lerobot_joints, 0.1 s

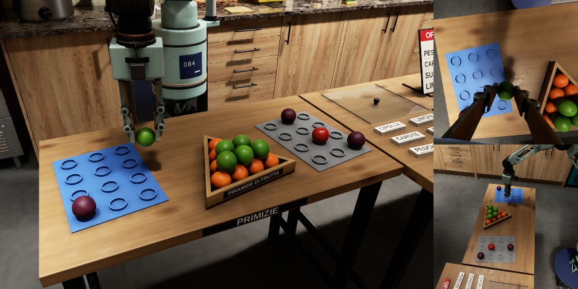R joints 34 51 82 -1 47 -9, 784 -509 130, 0 -2 -100, 40 92 -1, 50. Torso joints 149. Base. Camera 1545 -789 591, -70 47 -53, 55 84 2
{"j1.pos": 33.8, "j2.pos": 50.6, "j3.pos": 82.1, "j4.pos": -1.0, "j5.pos": 46.8, "j6.pos": -9.5, "grip.pos": 28, "t1.pos": 149.1, "forward.pos": 0.0, "left.pos": 0.0, "turn_left.pos": 0.0}

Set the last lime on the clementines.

{"j1.pos": 30.6, "j2.pos": 49.5, "j3.pos": 83.7, "j4.pos": -0.4, "j5.pos": 46.6, "j6.pos": -13.2, "grip.pos": 27, "t1.pos": 149.1, "forward.pos": 0.1, "left.pos": 0.2, "turn_left.pos": 0.0}
